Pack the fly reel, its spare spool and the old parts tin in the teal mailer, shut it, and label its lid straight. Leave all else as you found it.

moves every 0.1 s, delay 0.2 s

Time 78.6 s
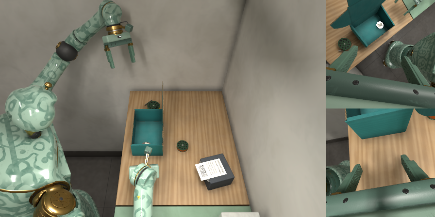C549 R477726369491581558599501513084e477707269 L451658453521585453427482435094e383656474

hold
hold
hold
hold
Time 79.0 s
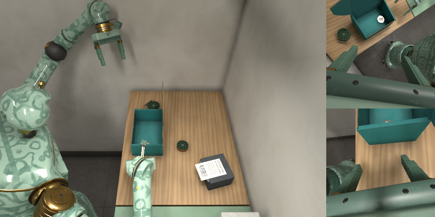C549 R475727373489581558599501516084e479707273 L446658456523586454429482432094e377656474

hold
L504505500
L510512501501500500500
L518523503502499500500
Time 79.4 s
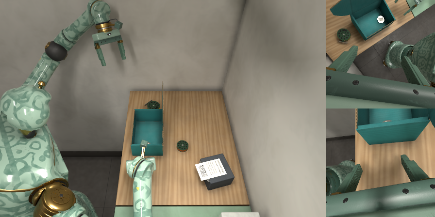C549 R475726373489581558599501516084e478707273 L446658456523586454429482432094e377656474

L525532504502498499500
L529539505502498499500
L529542506502498498500
L528544506502497498500
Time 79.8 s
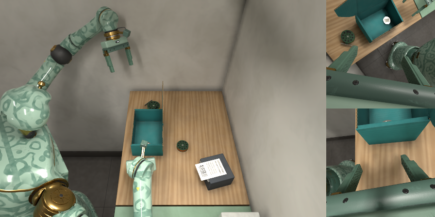C549 R475726373489581558599501516084e478707273 L456671458524587456430484430094e383663474

L526545507502496498500
L525546508502496497500
L524547507502496497500
L523547507502495497500
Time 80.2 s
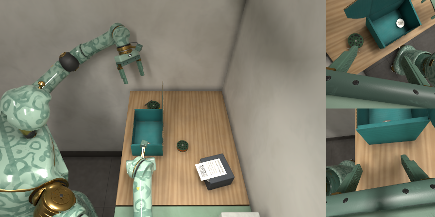C549 R475726373489581558599501516084e478707273 L468691461528587460433488426094e388675475

L523546508502495497500e508532498
L522546510502495495500
L520545512501495494500
L515537514501495492500
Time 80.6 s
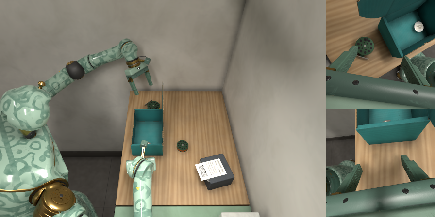C549 R475727373489581558599501516084e479708273 L478711464535586464438493422094e391688475

L510526514501495491500
L504513510501497494500
L501504504
hold
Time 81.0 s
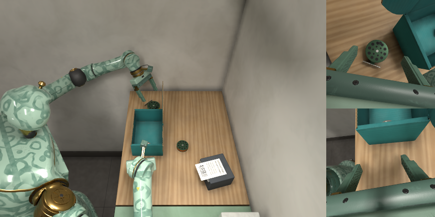C549 R475726373489581558599501516084e479708273 L483723470546583467443500418094e389698476

L499499499
hold
hold
L501503499
L502507498
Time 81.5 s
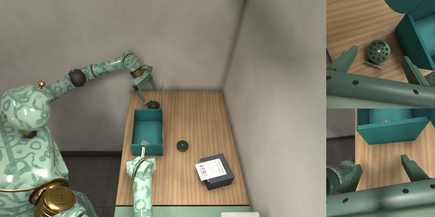C549 R475726373489581558599501516084e479708273 L483723470546583468443500418094e389698476

L504515496
L506521494
L507525493
L507525493
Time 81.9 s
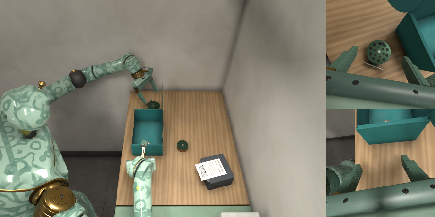C549 R475726373489581558599501516084e479708273 L484728469546583468443500418094e390701475

L505524495
L504521496500499500500
L504516497
L502513497
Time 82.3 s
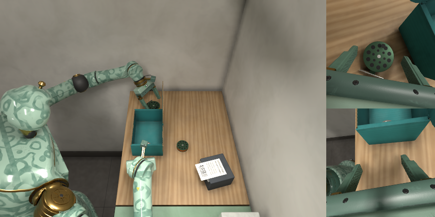C549 R475726373489581558599501516084e479708273 L487739466546583468443500418094e391706472

L501508499
L500505499
hold
hold
